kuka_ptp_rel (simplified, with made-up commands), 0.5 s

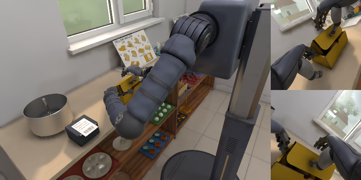R joints 31 13 -76 99 -42 -74 83, 527 48 922, 65 4 -76, 76 5 65, 48, tips 15 13 124, 21 77 125, 4 77 125, -13 77 121, -28 79 109. L joints 14 48 -43 96 85 -16 -31, 511 166 847, 24 -41 -88, -75 50 -44, 53, tips 15 -13 124, 20 -81 125, 4 -80 125, -13 -81 122, -28 -83 109. Torso joints 776. Base. Camera -154 756 1433, 56 -64 -52, -78 -62 -8

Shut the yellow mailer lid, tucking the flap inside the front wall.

R: PTP_REL {A1 -0.09, A2 -0.66, A3 0.78, A4 -2.40, A5 7.62, A6 0.72, A7 -1.87}
R: GRIP(33.1)
R: SET_thumb({thumb_x 0.5, thumb_y 4.3, thumb_z 0.6})
L: PTP_REL {A1 -0.03, A2 0.00, A3 0.01, A4 -0.03, A5 0.15, A6 0.03, A7 -0.17}
L: GRIP(37.3)
L: SET_index({index_x 0.7, index_y 1.3, index_z 0.1})
